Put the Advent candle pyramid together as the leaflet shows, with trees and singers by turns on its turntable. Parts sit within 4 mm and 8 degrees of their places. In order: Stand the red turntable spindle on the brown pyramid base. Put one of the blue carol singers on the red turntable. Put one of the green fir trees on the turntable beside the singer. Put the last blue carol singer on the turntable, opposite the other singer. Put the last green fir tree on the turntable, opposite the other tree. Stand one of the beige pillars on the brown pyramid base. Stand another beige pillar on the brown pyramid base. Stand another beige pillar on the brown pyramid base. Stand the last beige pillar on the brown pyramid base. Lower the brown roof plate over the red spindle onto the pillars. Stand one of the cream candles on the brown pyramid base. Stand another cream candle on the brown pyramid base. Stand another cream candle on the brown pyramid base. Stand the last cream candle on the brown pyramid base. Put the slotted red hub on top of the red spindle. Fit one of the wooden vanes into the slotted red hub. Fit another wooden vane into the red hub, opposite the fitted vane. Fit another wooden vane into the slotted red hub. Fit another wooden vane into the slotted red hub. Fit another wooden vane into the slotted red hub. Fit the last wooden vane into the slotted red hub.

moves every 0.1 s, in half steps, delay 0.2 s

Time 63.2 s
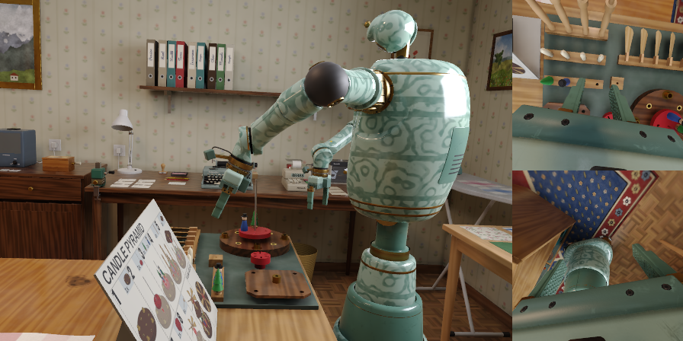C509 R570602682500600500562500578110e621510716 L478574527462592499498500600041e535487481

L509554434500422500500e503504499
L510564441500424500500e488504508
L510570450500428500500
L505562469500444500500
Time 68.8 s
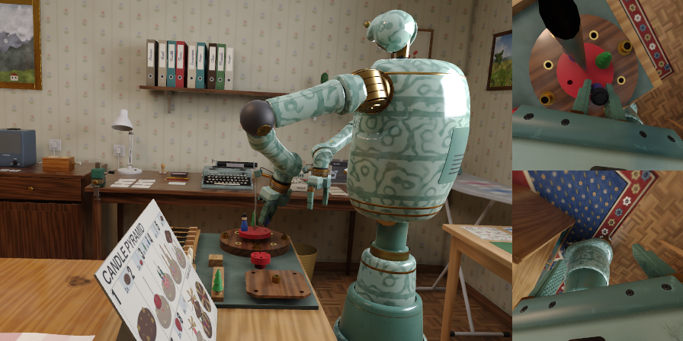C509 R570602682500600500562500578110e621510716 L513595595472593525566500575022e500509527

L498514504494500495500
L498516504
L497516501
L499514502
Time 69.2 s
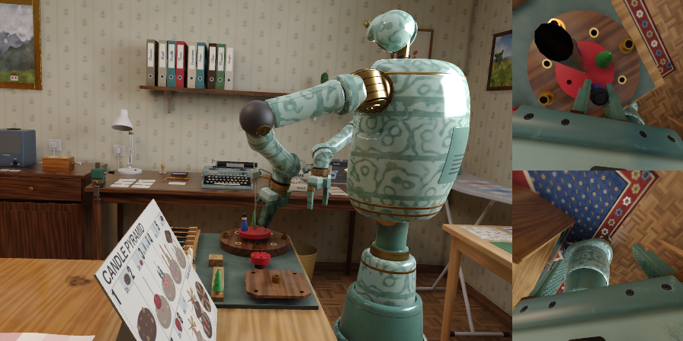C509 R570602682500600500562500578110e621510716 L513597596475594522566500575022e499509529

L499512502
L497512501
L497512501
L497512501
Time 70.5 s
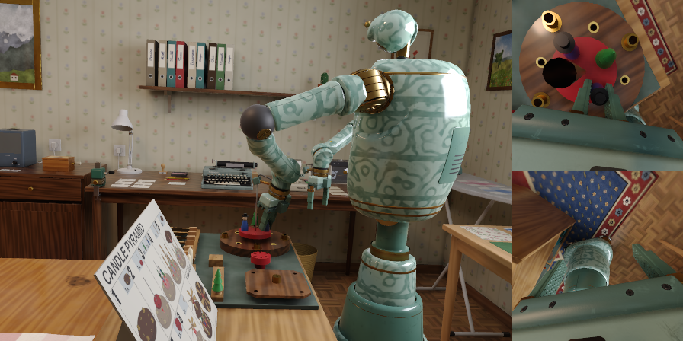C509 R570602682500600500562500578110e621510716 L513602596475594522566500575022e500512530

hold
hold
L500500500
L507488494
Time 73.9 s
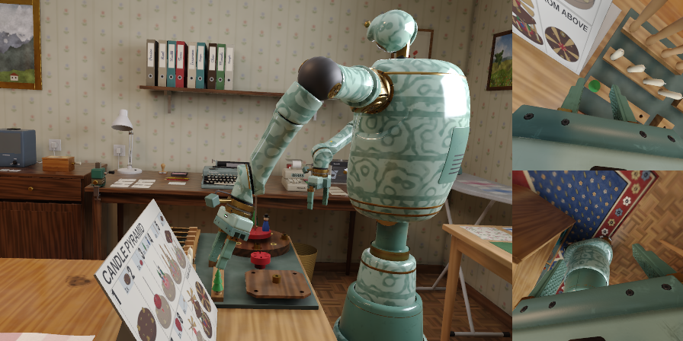C509 R570602682500600500562500578110e621510716 L482595494466593484456499590042e531485483

hold
hold
hold
L498526499498498499500
L500548500498498499497
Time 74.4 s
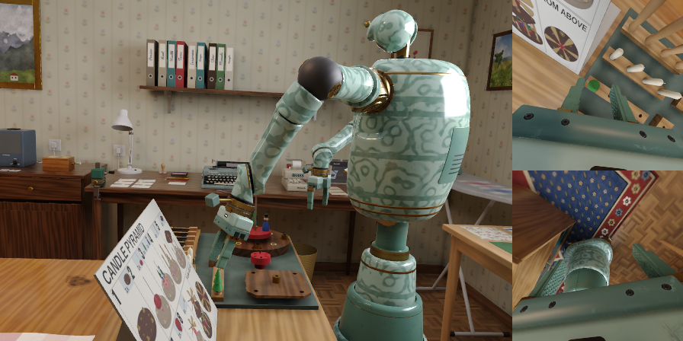C509 R570602682500600500562500578110e621510716 L482595494466593484456499590042e531484483

L497560501
L497560501
L497556501
L497544501
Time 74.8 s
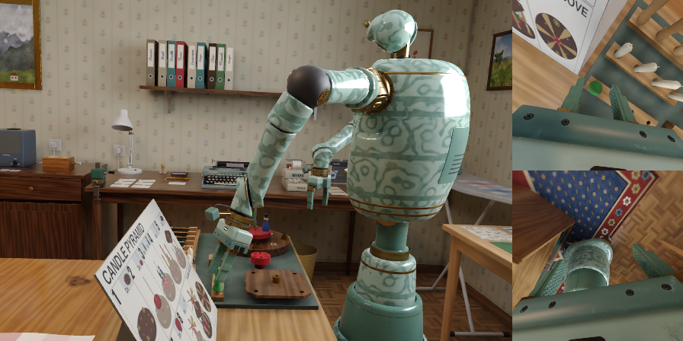C509 R570602682500600500562500578110e621510716 L482606494467593484455500590042e524491488

L497526501
L497510501500500500461
hold
hold
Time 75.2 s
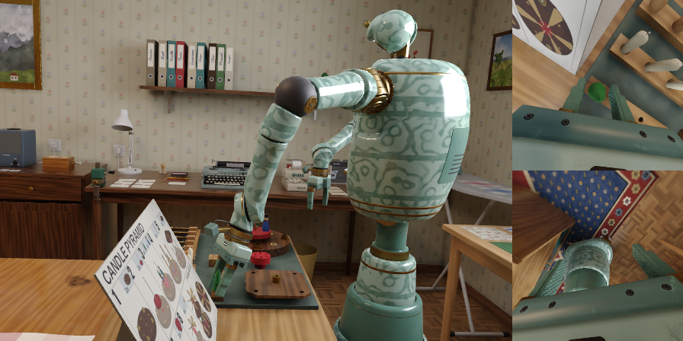C509 R570602682500600500562500578110e621510716 L482612494467593484455500590027e520495491

hold
L497498503
L497486501
L496474500
L497472503
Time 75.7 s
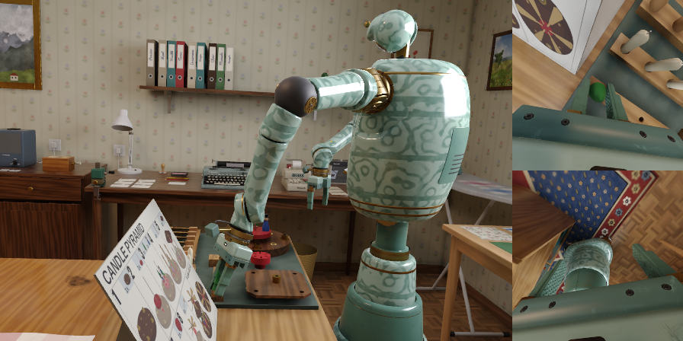C509 R570602682500600500562500578110e621510716 L482612494467593484456500590026e521494491

L496476505
L497478507
L498472514
L505460537500502500500
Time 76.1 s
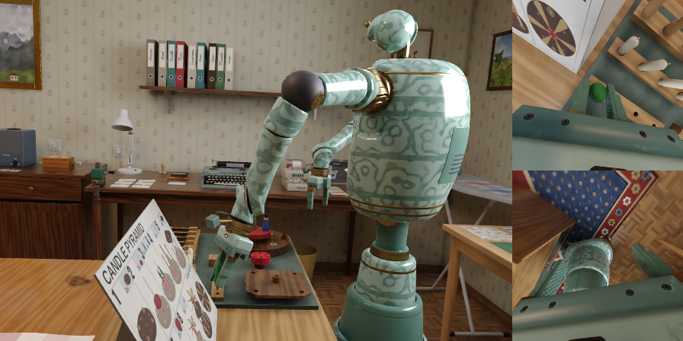C509 R570602682500600500562500578110e621510716 L482607494467593484456500590026e523491488

L509448561500506500500
R498504504 L512446589500522500500
L516452609500538500500
L519468621500550500500
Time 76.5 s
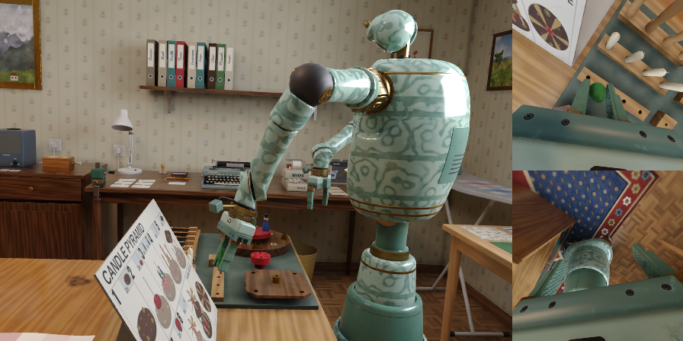C509 R570602682500600500562500578110e621510716 L484596504466593485459500591026e528486484

L523482627500558500500
L526496631500562500500
L526504631500562500500
L527510632500564500500
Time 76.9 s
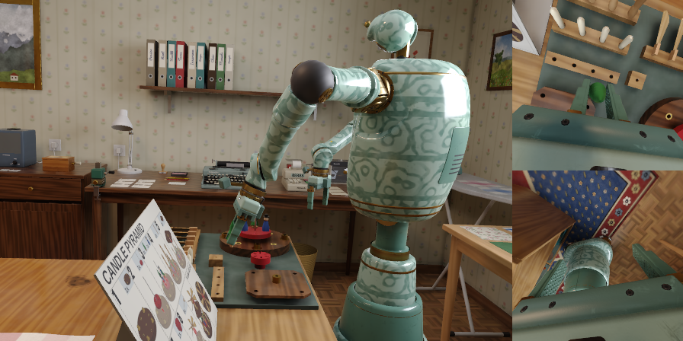C509 R570602682500600500562500578110e621510716 L490590530462593499496500600026e525488487

L528514630501562498500
L531516629501562498500
L530516626501560498500
L528518621500552500500
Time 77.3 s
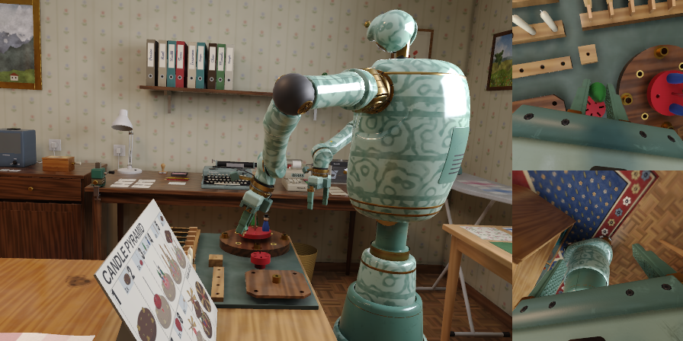C509 R570602682500600500562500578110e621510716 L496591557466593515542500591026e515497497

L525518608500542500500
L520518582500530500500
L512514554501516498500e486512526
L503510526501506498500
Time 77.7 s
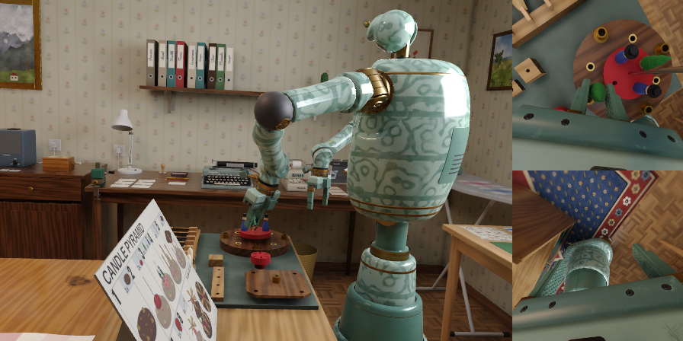C509 R570602682500600500562500578110e621510716 L503595582474593526571500570026e506506510

L500506509500502500500
hold
hold
hold
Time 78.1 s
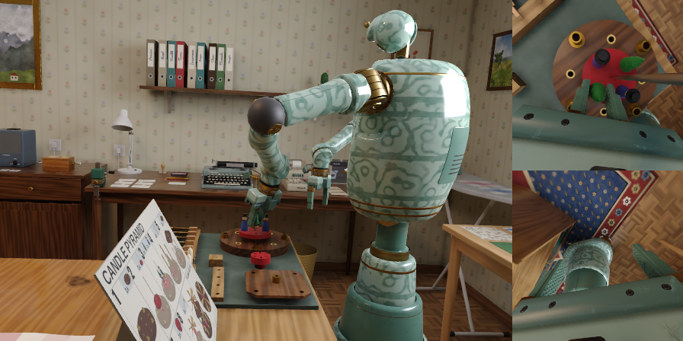C509 R570602682500600500562500578110e621510716 L504596587475593528575500566026e505507514

hold
L496504500
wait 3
L497506501498500499500
L497510501496500498500
L499514502493500497500
L500516500
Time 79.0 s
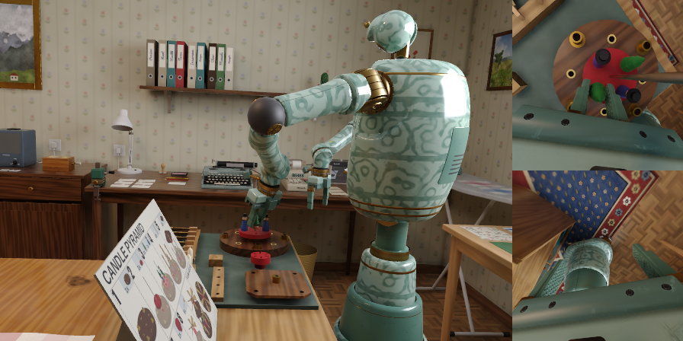C509 R570602682500600500562500578110e621510716 L504596586475593527575500567026e505507514

L497516501
L497514501
L497512501
L498512499
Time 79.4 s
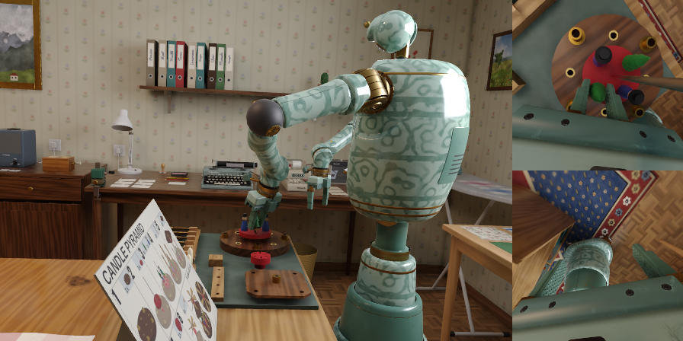C509 R570602682500600500562500578110e621510716 L504599586476594525575501567026e504508516

L497512501
L497512501
L497514501
L499512502
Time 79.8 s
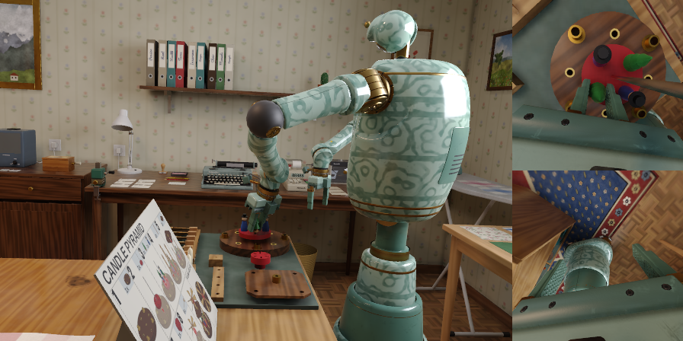C509 R570602682500600500562500578110e621510716 L504600586476594525575501567026e504509516

L499512502
L497510501
hold
hold
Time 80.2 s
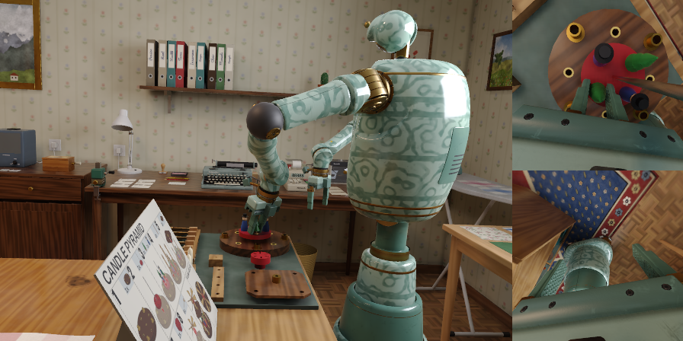C509 R570602682500600500562500578110e621510716 L504602586476594525574502567026e504510517

L497508503498500499510
L497504501498500499509
L503492495
L509478486500502500500
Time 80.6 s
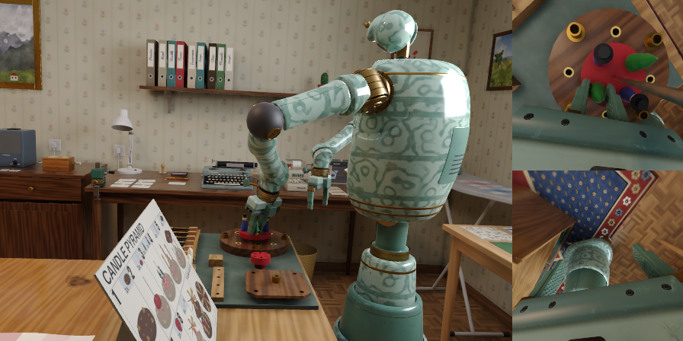C509 R570602682500600500562500578110e621510716 L504602586476594524574502567036e504510517

L514466480497506497500
L514460474494510495500
L506452463492516494500
L494446451489522491500
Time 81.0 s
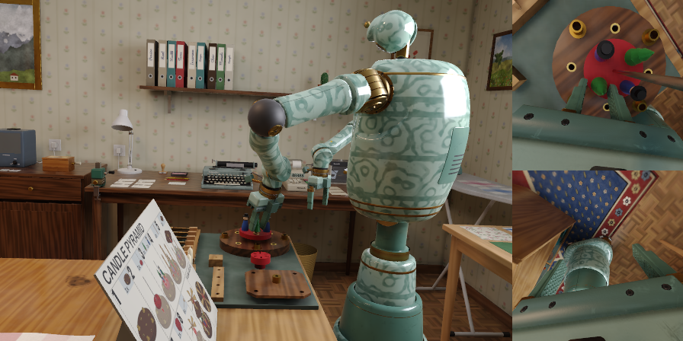C509 R570602682500600500562500578110e621510716 L507596582478595524576501564035e506505511

L472446441485526489500
L451448435484530488500
L432448433482534487500
L422448435479534488500
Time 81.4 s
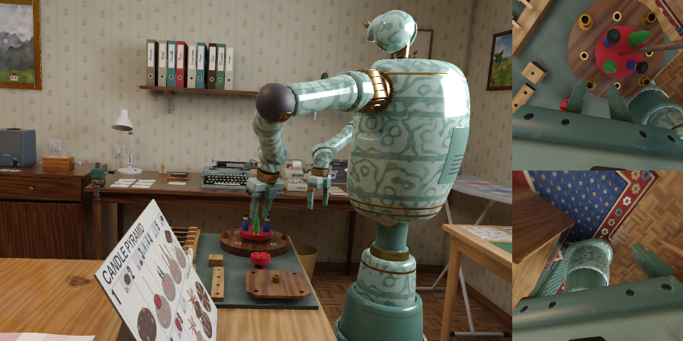C509 R570602682500600500562500578110e621510716 L504584571488598518586502551035e512495499

L417448435480532491500
L413450436481530493503
L408456438485522495500
L405468439490514498500
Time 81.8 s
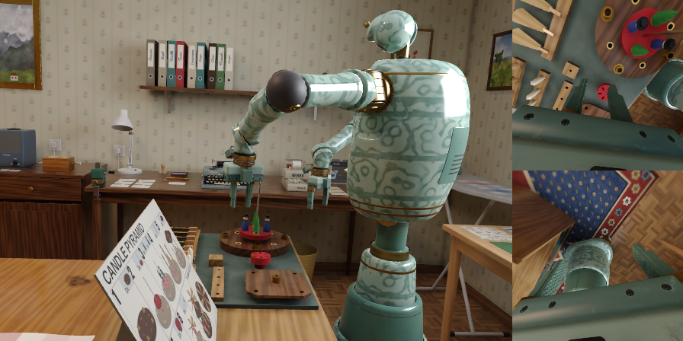C509 R570602683500600500562500578110e621510716 L488572557498600507596500528036e515491495

L398482440495506497500
L394496442
L394512444
L395524445499500502503
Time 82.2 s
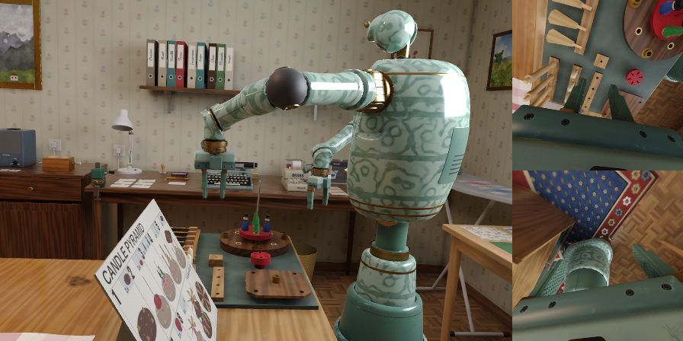C509 R570602682500600500562500578110e621510716 L469565544501600501598499519038e513491498

L402534450e480502524
L410536456
L431532468
L455528479
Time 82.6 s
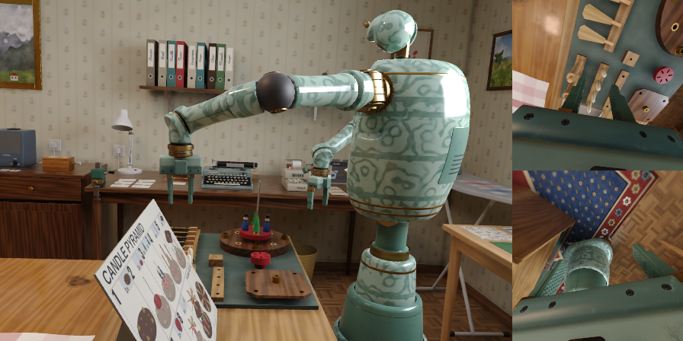C509 R570602682500600500562500578110e621510716 L448570533501600502598498519041e505493508

L474516490
hold
hold
hold
